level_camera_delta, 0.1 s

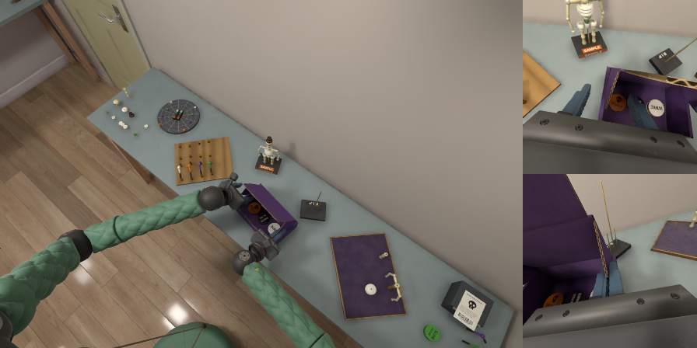R 76 1149 327, 68 34 64, 69 -2 -72, 2. L -72 1121 482, 51 74 44, 63 2 -77, 68. Base. Camera 1266, 0 89 45, 100 0 0

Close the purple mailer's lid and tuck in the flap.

R500500500500500500498 L496494497500500500500 B500500500
